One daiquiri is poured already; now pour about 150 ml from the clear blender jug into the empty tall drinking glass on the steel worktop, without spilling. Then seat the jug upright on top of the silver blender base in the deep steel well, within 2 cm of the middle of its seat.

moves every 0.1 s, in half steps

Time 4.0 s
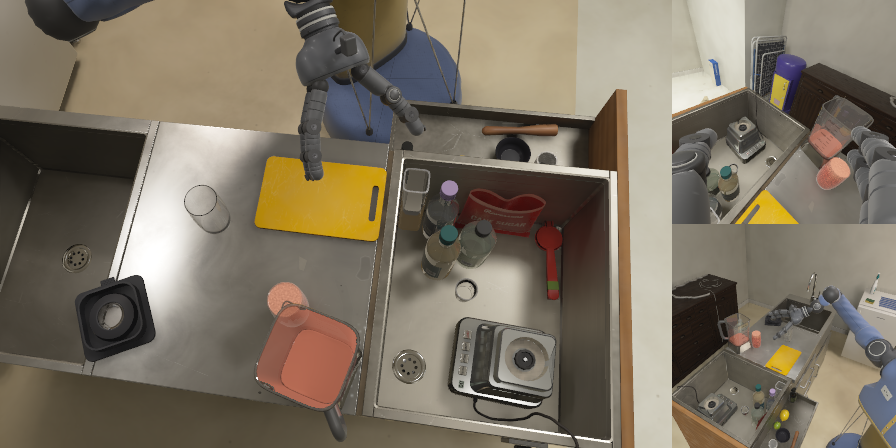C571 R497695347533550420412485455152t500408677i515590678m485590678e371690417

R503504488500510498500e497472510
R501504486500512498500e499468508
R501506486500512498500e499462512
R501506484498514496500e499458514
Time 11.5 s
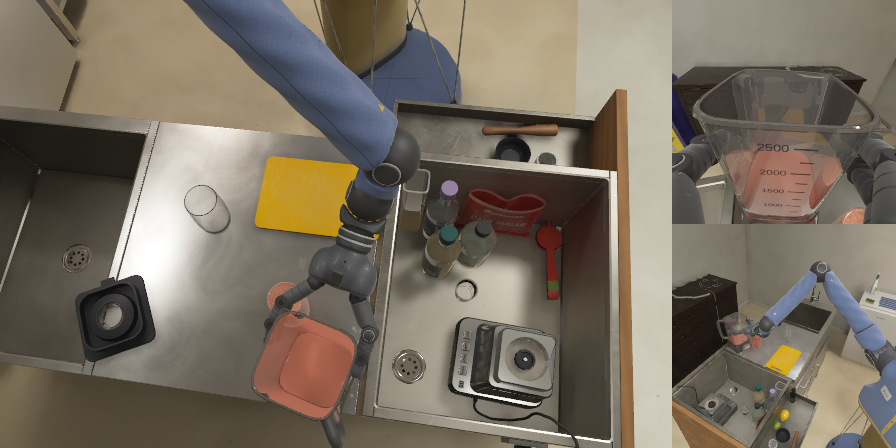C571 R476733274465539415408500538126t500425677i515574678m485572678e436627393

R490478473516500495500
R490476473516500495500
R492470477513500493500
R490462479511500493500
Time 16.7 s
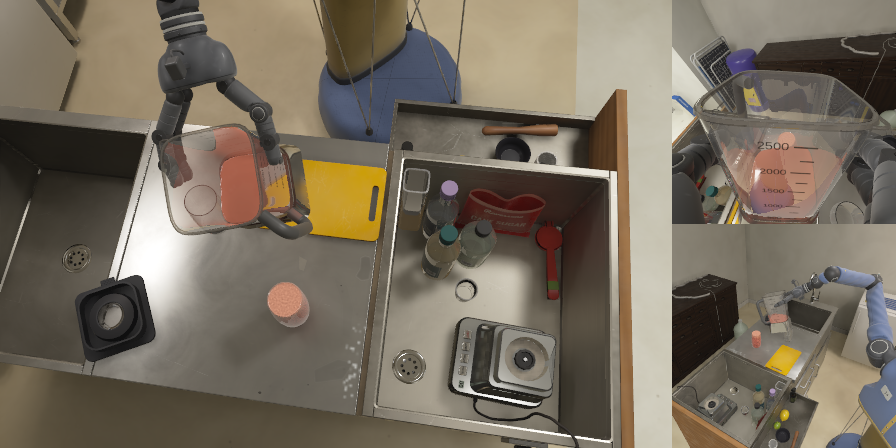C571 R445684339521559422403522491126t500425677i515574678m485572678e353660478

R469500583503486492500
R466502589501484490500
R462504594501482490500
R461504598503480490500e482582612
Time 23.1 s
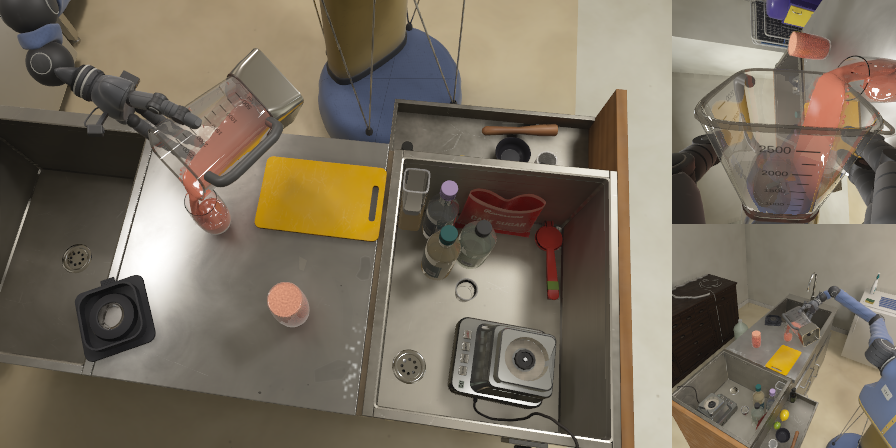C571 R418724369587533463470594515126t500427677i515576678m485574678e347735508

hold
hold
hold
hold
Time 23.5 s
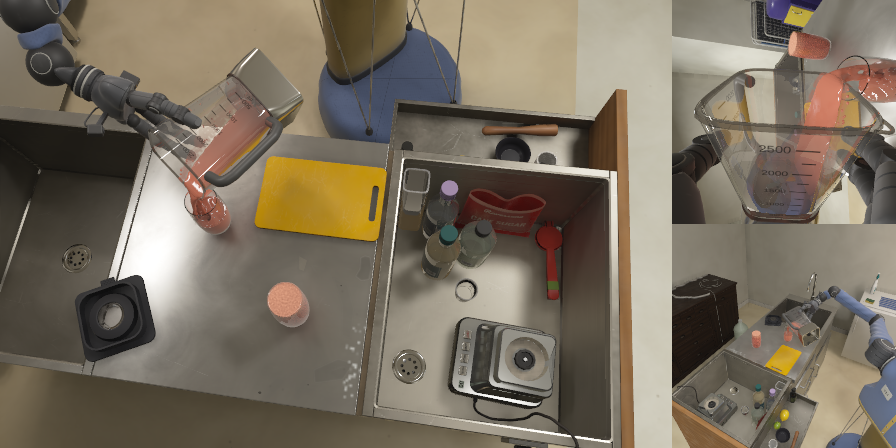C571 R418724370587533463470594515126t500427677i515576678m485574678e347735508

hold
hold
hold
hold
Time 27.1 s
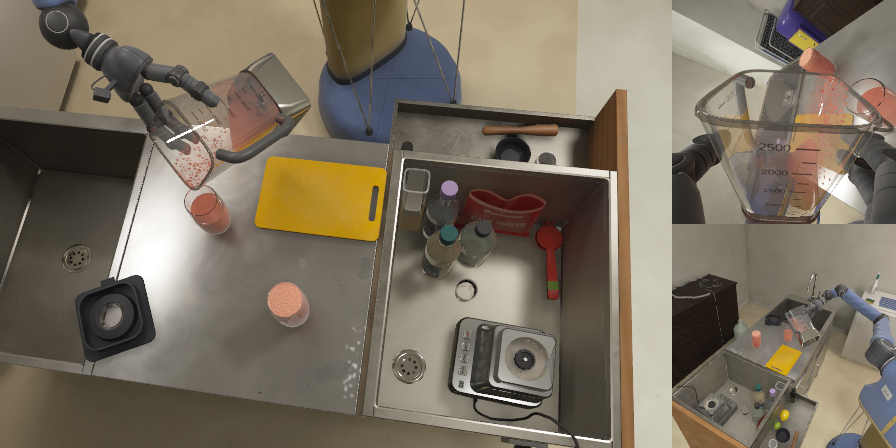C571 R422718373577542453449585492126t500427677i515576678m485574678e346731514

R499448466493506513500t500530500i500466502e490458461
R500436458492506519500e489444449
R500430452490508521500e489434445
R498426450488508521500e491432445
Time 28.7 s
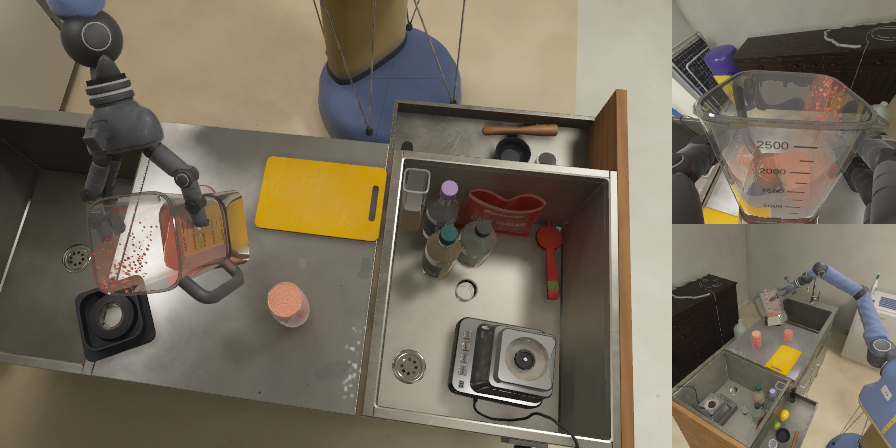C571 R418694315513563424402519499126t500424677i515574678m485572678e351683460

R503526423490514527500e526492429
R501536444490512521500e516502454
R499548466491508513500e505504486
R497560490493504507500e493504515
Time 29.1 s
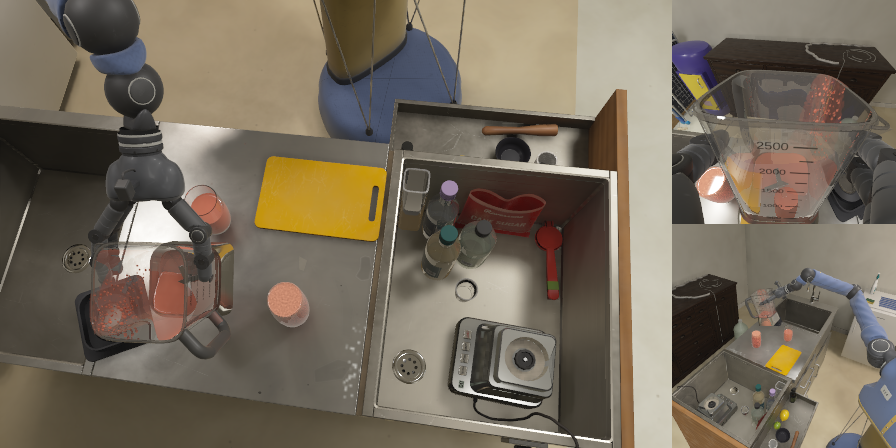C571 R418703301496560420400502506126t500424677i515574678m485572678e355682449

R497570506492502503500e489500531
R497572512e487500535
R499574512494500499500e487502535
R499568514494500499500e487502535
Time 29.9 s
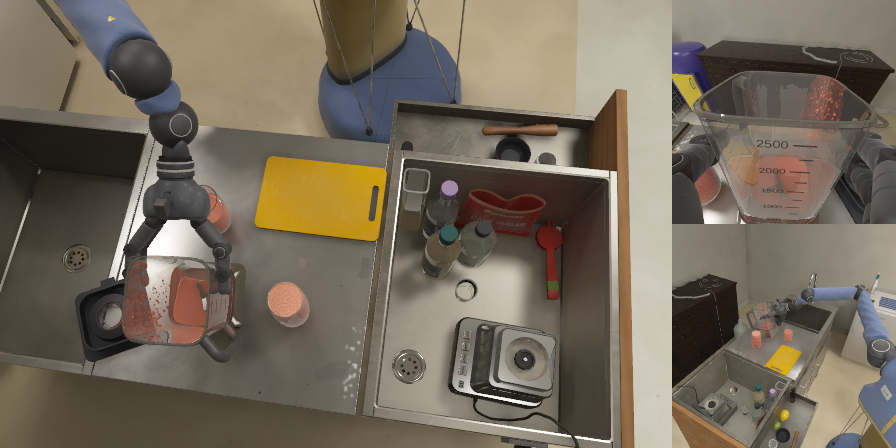C571 R417731304494551414400501508126t500424676i515573678m485571678e351682461

R500508526486500501500
R502508526486498501500
R502510526486498499500
R502510524486500499500
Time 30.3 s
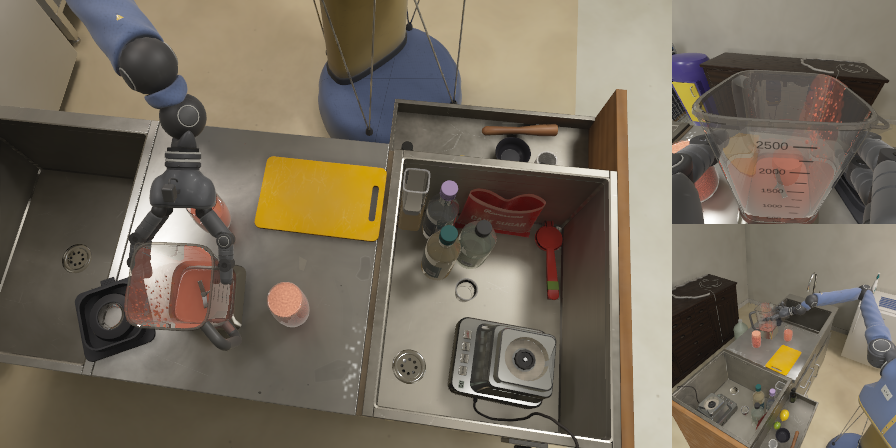C571 R418733309494543410400500507126t500424676i515573678m485572678e349682469

R500510522488500499500
R502510520488500499500
R502508518490500499500
R501506512494500497500
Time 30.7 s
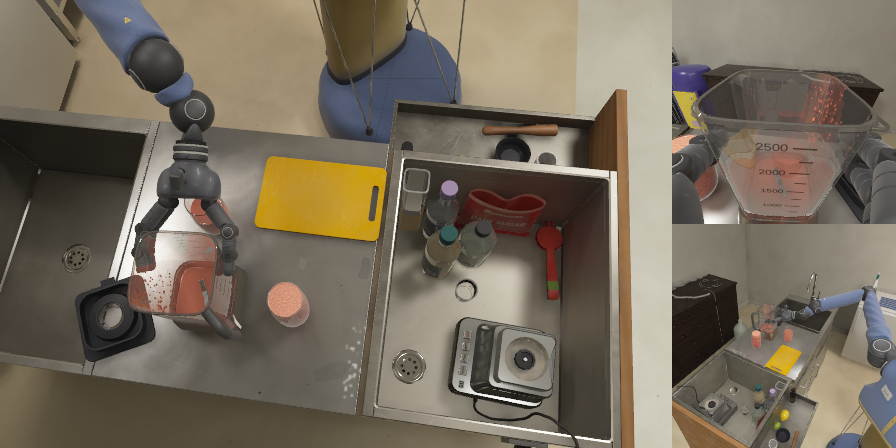C571 R418735313493535406400500508126t500424676i515573678m485571679e348682474

R501502506
hold
Ri500472501m500472501
R500500502500500498500
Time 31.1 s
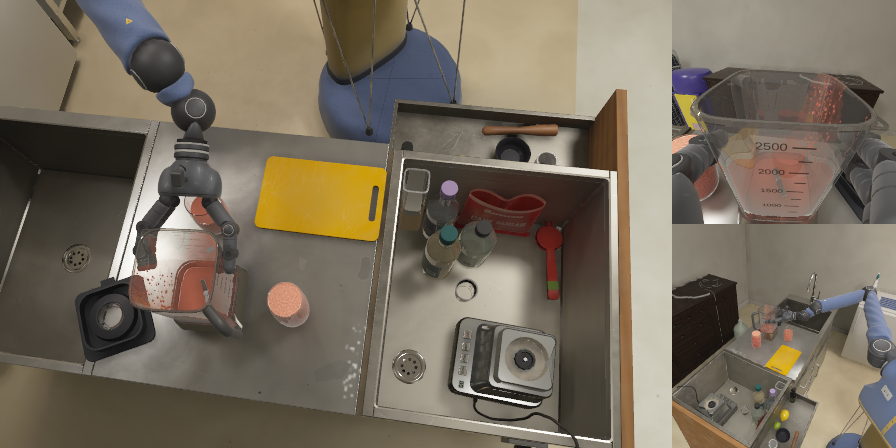C571 R418736313493533406400501507126t500423676i515573679m485571679e347683475

hold
hold
R500502500500500502500t500526503i500479502m500479502
Rt500509501i500493501m500493501
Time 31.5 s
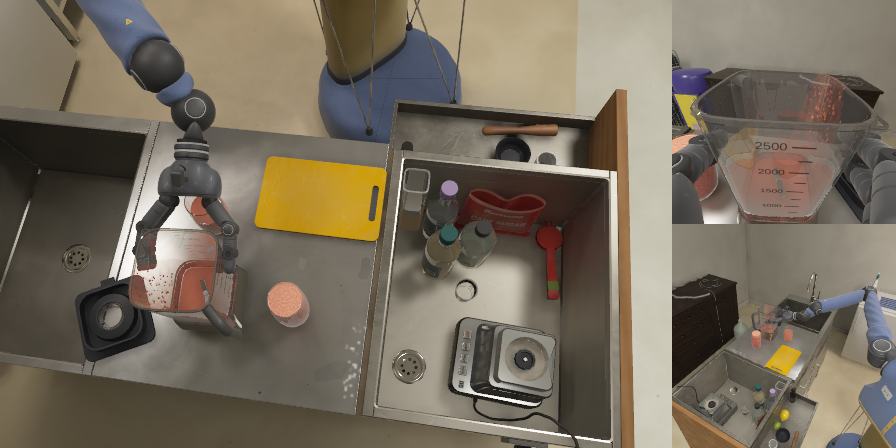C571 R418736313493532406400500507126t500423676i515573679m485571679e347683475

Rt500499500i500501500m500501500
Rt500498500i500502500m500502500
Rt500498500i500503500m500503500
Rt500497500i500504500m500504500
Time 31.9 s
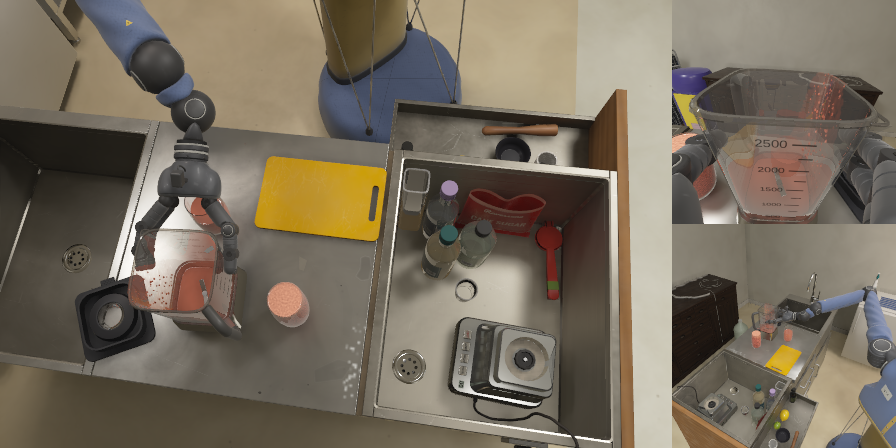C571 R417736313493533406400500507132t500420676i515575678m485573679e347683475

Rt500492501i500511500m500512500
R502496502i500509500
hold
hold
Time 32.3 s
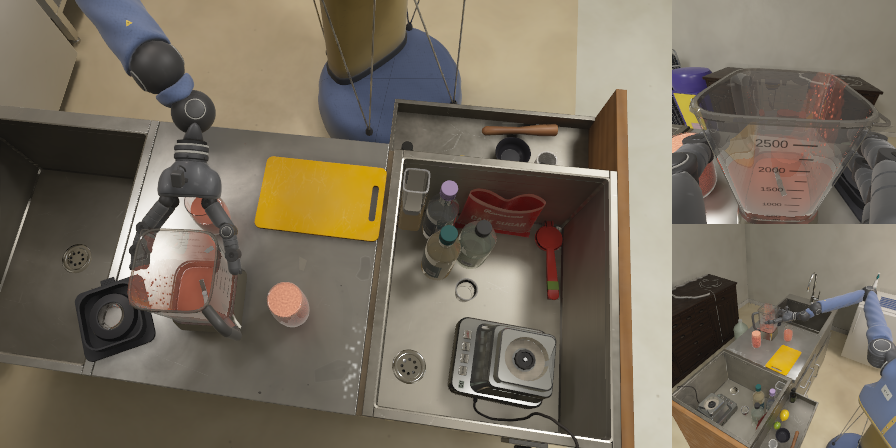C571 R418736313493533406400500507151t500412677i515585678m485585678e347683475

Rt500501500
hold
R502496504
R503496510
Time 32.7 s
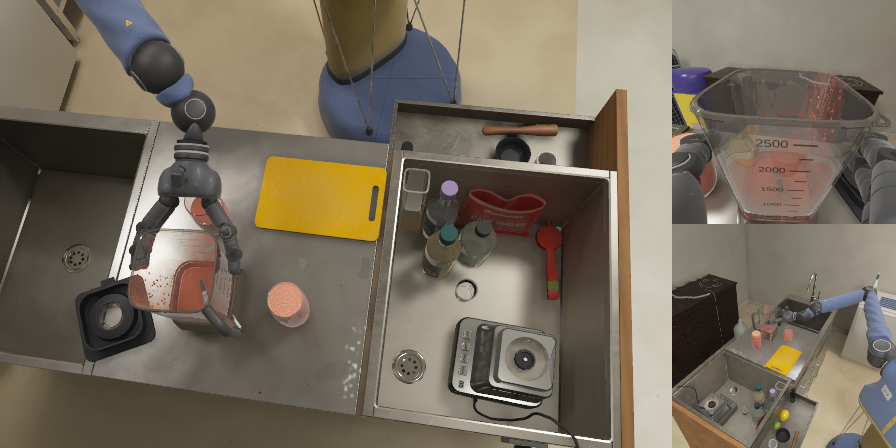C571 R418736313493533406400500507150t500413677i515585678m485585678e347683475

R504496518
R503496538e496498526
R505496558e494496545
R505494574e493494559
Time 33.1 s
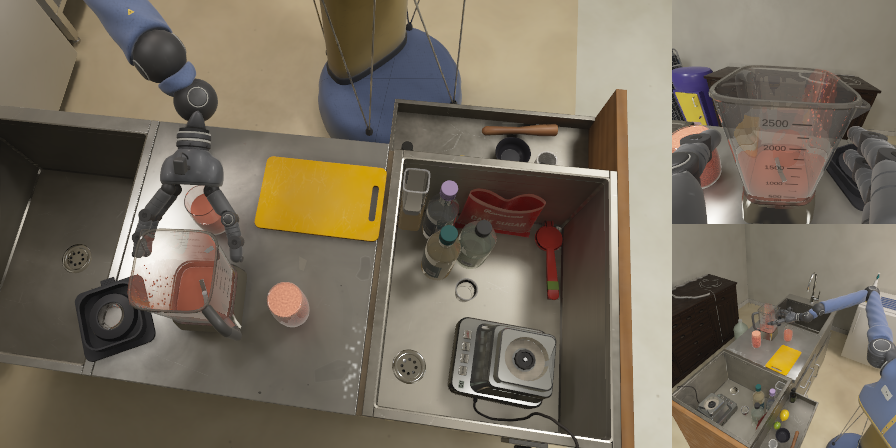C571 R418736321493533406400500507150t500413677i515585678m485585678e347682482

R505496580t500504500i500497500m500497500e494490567
R501506584506496499500t500512500i500489500m500489500e497484577
R497516585512492499500i500489500e499480584
R493528585516488501500t500509499i500490499m500490499
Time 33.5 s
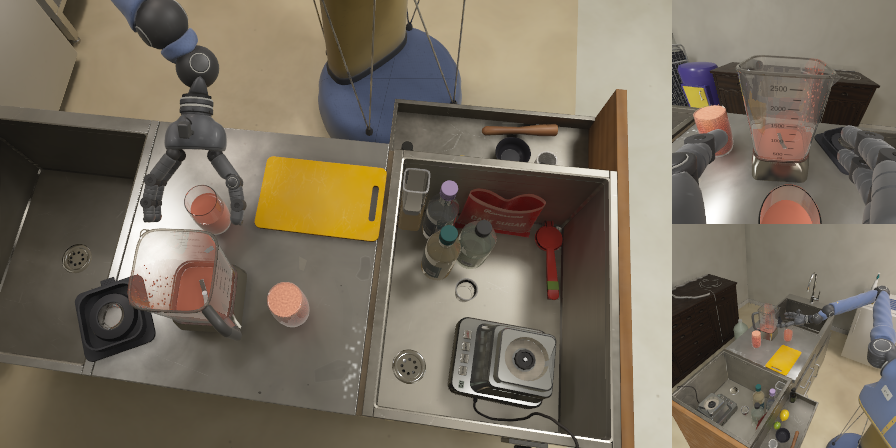C571 R418738339495536407400500505130t500423677i515576679m485576679e346678498

R489540583520484500500t500505499i500491499m500491499
R487550575524482500500t500505500i500496500m500496500
R486554568524482502500t500499501
R487554555522484502500t500504502i500492501m500493501e508488545
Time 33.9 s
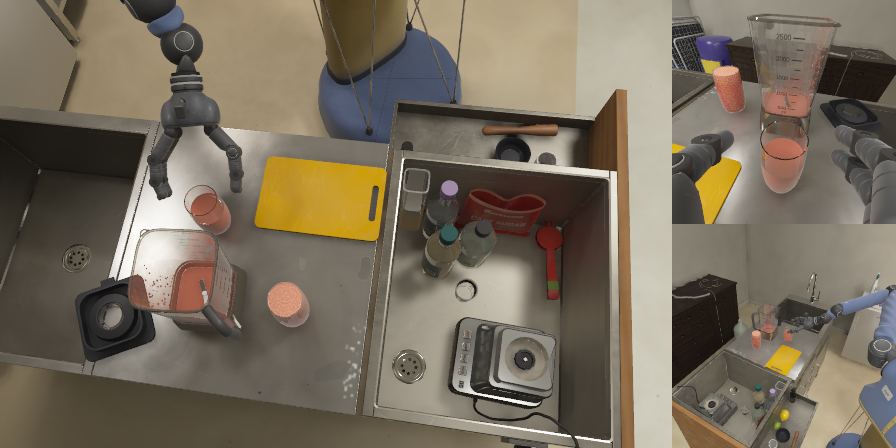C571 R416749356506550414400500493119t500428677i515569678m485569678e348672515

R490550543518486502500t500501500i500498500m500498500e505494532
R495534529512490501500t500505500i500497500m500497500
R497518516508496501500t500515500i500490500m500490500
R501506506504498502500t500501500i500499500m500499500
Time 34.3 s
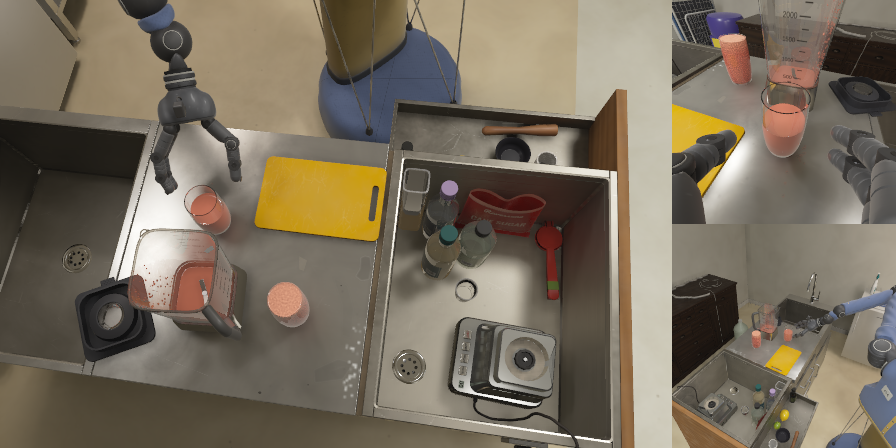C571 R414757363512558419401500486107t500434677i515563678m485564679e350670521

Rt500497499i500504499m500504499
hold
hold
Ri500502500
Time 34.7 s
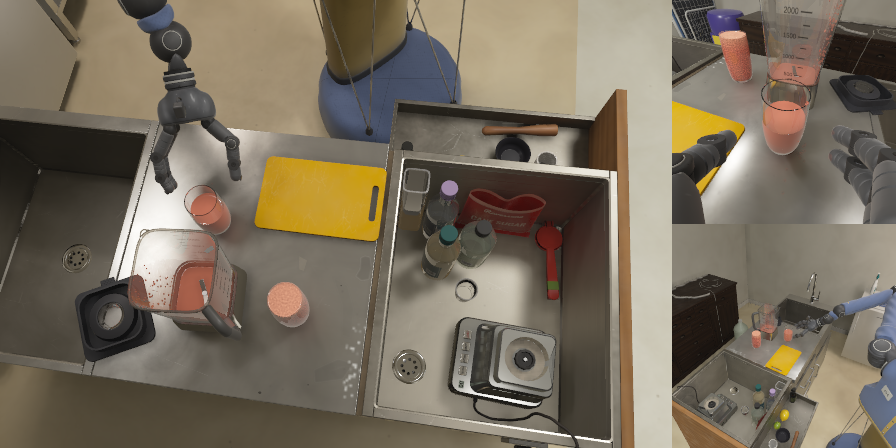C571 R414758363512559420401500485112t500432677i515566678m485567678e350670521

hold
R504498498
R506498495
R506500495
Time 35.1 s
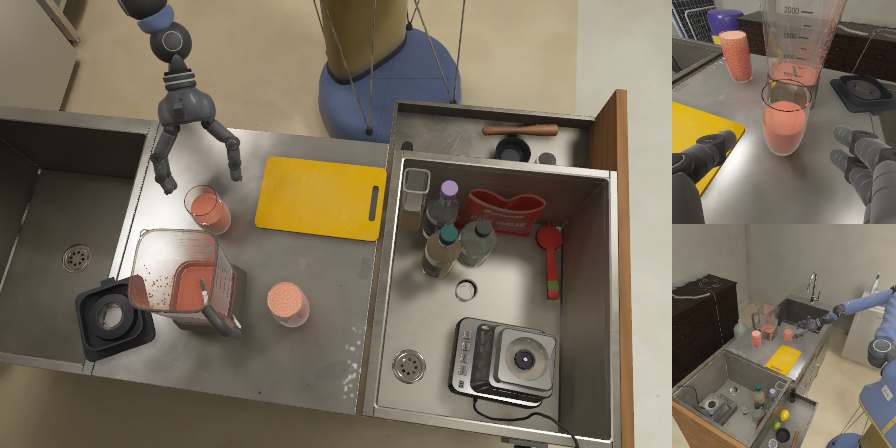C571 R415758363512559420401500485113t500432677i515567678m485567678e350670520

hold
hold
R504496500
Rt500503500i500497500m500496500
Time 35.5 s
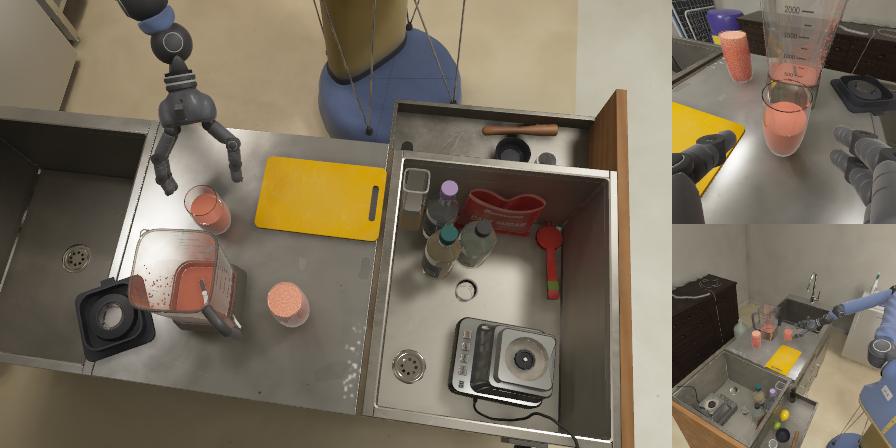C571 R415758362512559420401500485113t500432677i515567678m485567678e349670519

R504498498t500512500i500488500m500488500
R503502494t500507501i500495501m500495501
R505506488t500498500i500498500m500498500
R506510479t500503500i500495500m500496500
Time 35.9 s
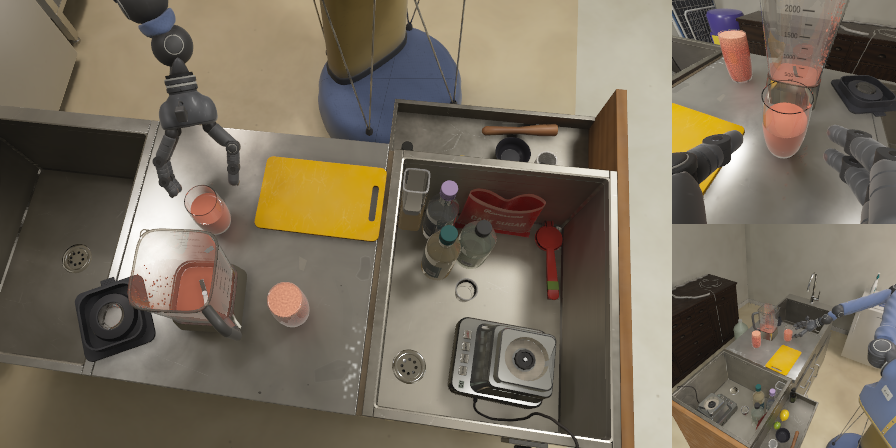C571 R415759361512559420401500485100t500438677i515561678m485561678e349670517

R508512473t500505500i500492500m500491500
R507514469t500500499i500499500m500498500
R507516467t500502500i500499500m500499500
R509516467t500507500i500493500m500493500
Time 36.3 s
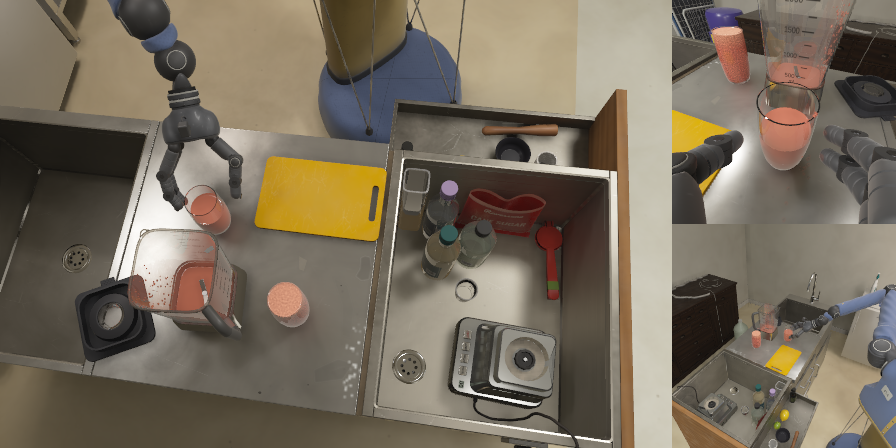C571 R416762354512559420401500485094t500440677i515557678m485556678e348673509

R507514469t500501500i500499500m500499500e492522461
R508512475t500503500i500497500m500497500
R507508483t500499500i500503500m500503500
R503502490m500503500
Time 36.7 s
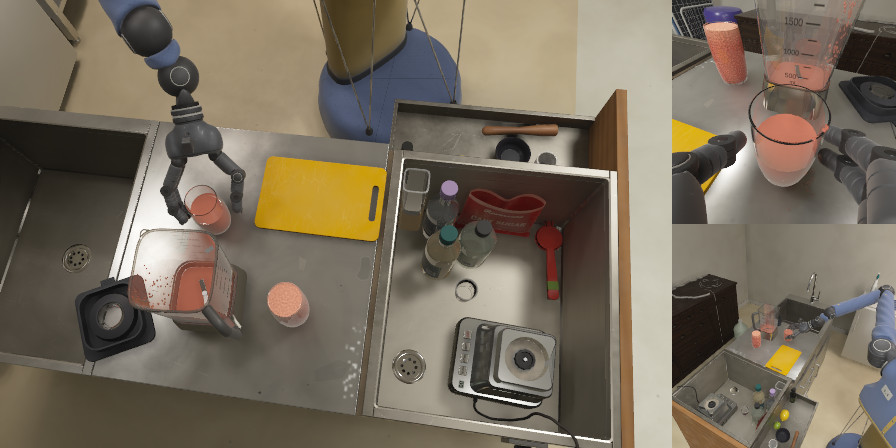C571 R417765349512559420401500485086t500444677i515553678m485553678e347676502

R502498496t500499500
hold
Rt500502500i500498500m500497500
Rt500505500i500495500m500495500
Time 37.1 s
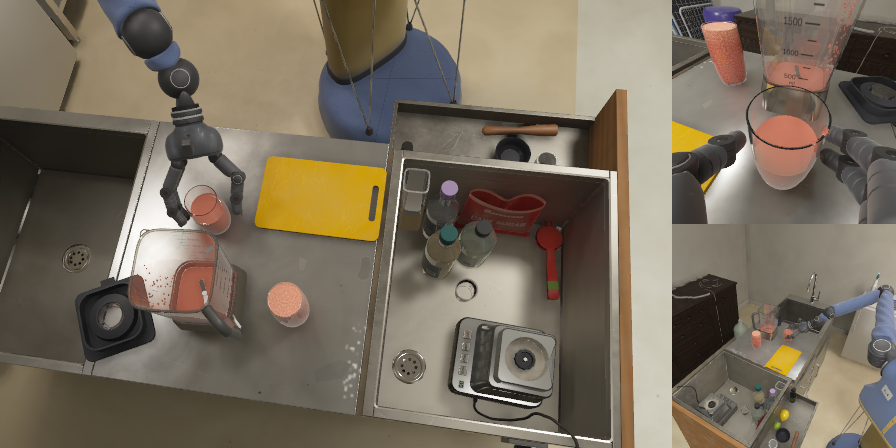C571 R417766348512559420401500485089t500444677i515555678m485555678e347676501

Rm500495500
Rt500505500i500495500m500495500
Rt500505500i500495500m500495500
Rt500505500i500495500m500495500
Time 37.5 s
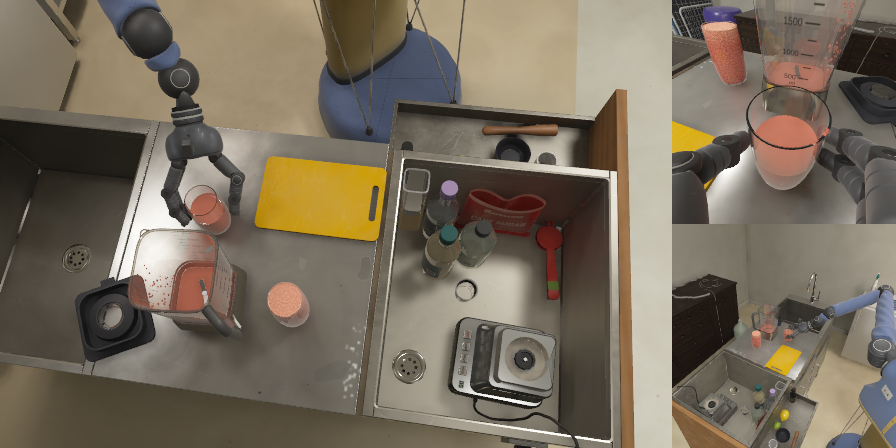C571 R417766348512559420401500485076t500450677i515549678m485549678e347676501

Rt500505500i500495500m500495500
Rt500505500i500495500m500495500
Rt500505500i500495500m500495500
Rt500505500i500495500m500501500
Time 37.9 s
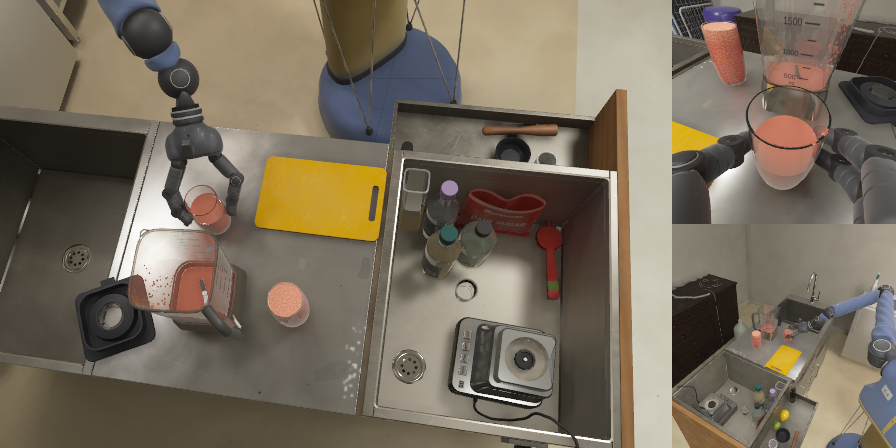C571 R417766348512559420401500485066t500455677i515543678m485545678e347676501

Rt500500499i500495500m500501500
Rt500509498i500494499m500493499
Rt500521495i500485497m500483497
Rt500532491i500476494m500475495
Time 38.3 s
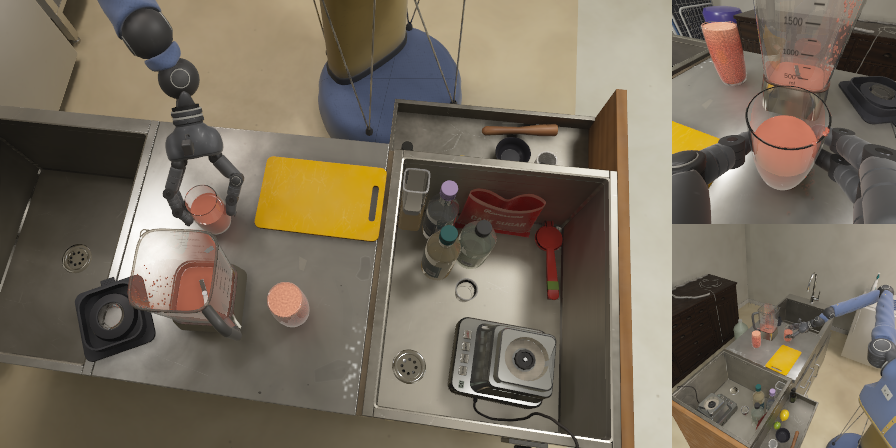C571 R417766348512559420401500485063t500457676i515541678m485544678e347676501

Rt500532491i500476494m500475495
Rt500532491i500474494m500474495
hold
R502494502
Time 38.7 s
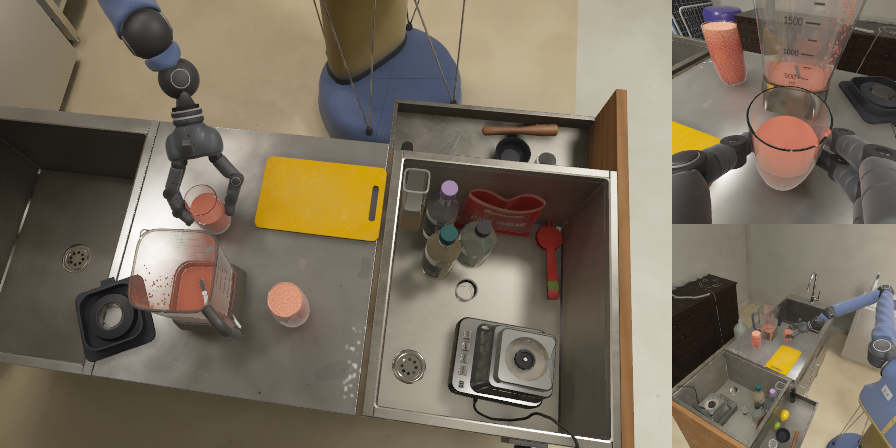C571 R417766348512559420401500485061t500459676i515541678m485543678e347676501

R502490502
R502478500
R502462500
R502444504
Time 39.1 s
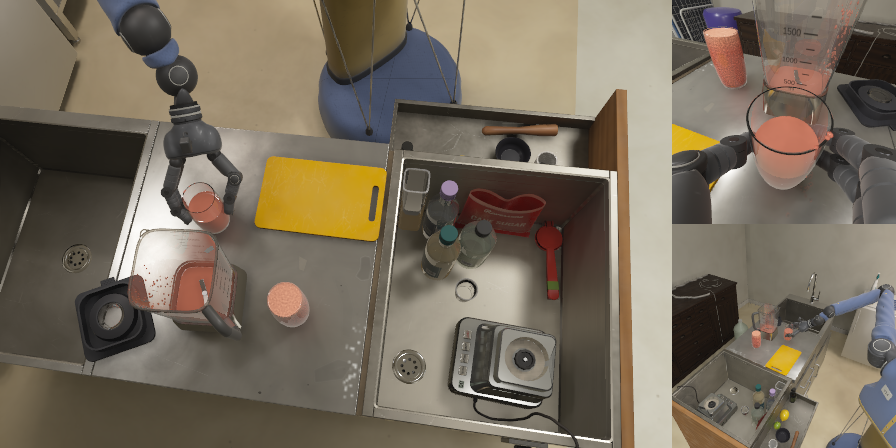C571 R417762348512559420401500485061t500459676i515541678m485543678e347674502

R502430504e506478518
R502422504e508478517
R502418502
R502424504
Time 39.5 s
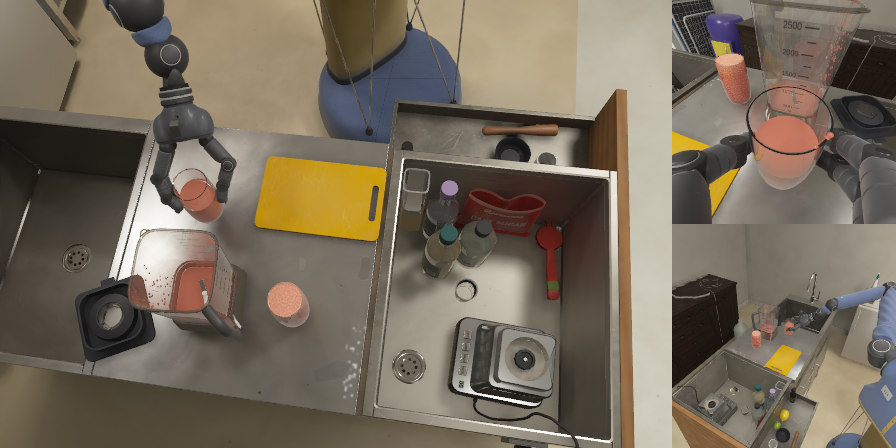C571 R417746349512559420401500485061t500459676i515541678m485543678e349667507

R502432504
R502452502
R502470500
R502486500
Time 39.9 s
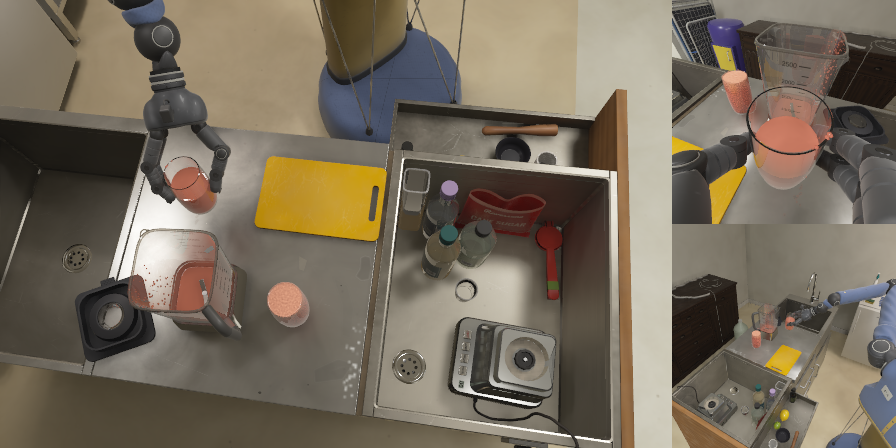C571 R417736349512559420401500485061t500459676i515541678m485543678e351661509

hold
hold
hold
hold
